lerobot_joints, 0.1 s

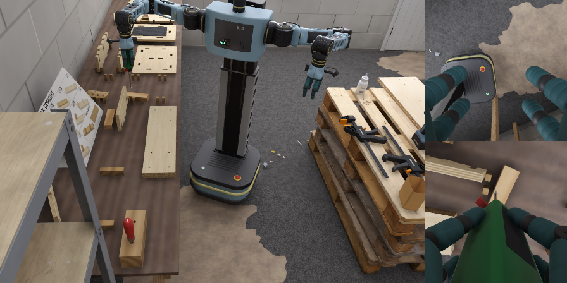R joints 82 107 -76 116 -86 95 -27, 322 -487 243, 0 -1 -100, -80 -59 1, 18, tips 19 -17 130, 19 17 130, -19 17 130, -19 -18 130. L joints 92 111 -75 128 -80 103 11, 289 434 281, 0 0 -100, 99 -14 0, 54, tips 19 35 131, 19 -35 131, -19 -35 131, -19 35 131. Torso joints 734. Base. Camera 1722 443 1105, -73 -23 -65, -34 94 5
{"right_j1.pos": 82.4, "right_j2.pos": 107.2, "right_j3.pos": -76.2, "right_j4.pos": 116.4, "right_j5.pos": -85.9, "right_j6.pos": 94.7, "right_j7.pos": -26.9, "right_grip.pos": 16, "right_thumb_x.pos": 19.4, "right_thumb_y.pos": -16.7, "right_thumb_z.pos": 129.8, "right_index_x.pos": 18.6, "right_index_y.pos": 17.5, "right_index_z.pos": 130.3, "right_middle_x.pos": -18.6, "right_middle_y.pos": 17.4, "right_middle_z.pos": 130.4, "right_ring_x.pos": -18.6, "right_ring_y.pos": -17.6, "right_ring_z.pos": 130.3, "left_j1.pos": 91.6, "left_j2.pos": 110.7, "left_j3.pos": -75.3, "left_j4.pos": 128.3, "left_j5.pos": -80.3, "left_j6.pos": 103.0, "left_j7.pos": 10.6, "left_grip.pos": 49, "left_thumb_x.pos": 18.6, "left_thumb_y.pos": 35.4, "left_thumb_z.pos": 131.4, "left_index_x.pos": 18.6, "left_index_y.pos": -35.1, "left_index_z.pos": 131.3, "left_middle_x.pos": -18.6, "left_middle_y.pos": -35.1, "left_middle_z.pos": 131.4, "left_ring_x.pos": -18.6, "left_ring_y.pos": 35.4, "left_ring_z.pos": 131.3, "t1.pos": 734.4, "forward.pos": 0.0, "left.pos": 0.0, "turn_left.pos": 0.0}

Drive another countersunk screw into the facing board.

{"right_j1.pos": 81.8, "right_j2.pos": 104.3, "right_j3.pos": -74.1, "right_j4.pos": 126.7, "right_j5.pos": -83.6, "right_j6.pos": 95.2, "right_j7.pos": -13.5, "right_grip.pos": 3, "right_thumb_x.pos": 18.8, "right_thumb_y.pos": 9.7, "right_thumb_z.pos": 116.2, "right_index_x.pos": 19.6, "right_index_y.pos": -21.5, "right_index_z.pos": 105.2, "right_middle_x.pos": -17.6, "right_middle_y.pos": -21.7, "right_middle_z.pos": 105.3, "right_ring_x.pos": -17.6, "right_ring_y.pos": 21.4, "right_ring_z.pos": 105.3, "left_j1.pos": 91.6, "left_j2.pos": 110.8, "left_j3.pos": -75.3, "left_j4.pos": 128.3, "left_j5.pos": -80.2, "left_j6.pos": 102.9, "left_j7.pos": 10.5, "left_grip.pos": 49, "left_thumb_x.pos": 18.6, "left_thumb_y.pos": 35.5, "left_thumb_z.pos": 131.7, "left_index_x.pos": 18.6, "left_index_y.pos": -35.4, "left_index_z.pos": 131.3, "left_middle_x.pos": -18.6, "left_middle_y.pos": -35.8, "left_middle_z.pos": 131.6, "left_ring_x.pos": -18.6, "left_ring_y.pos": 35.7, "left_ring_z.pos": 131.3, "t1.pos": 734.5, "forward.pos": 0.0, "left.pos": 0.0, "turn_left.pos": 0.0}
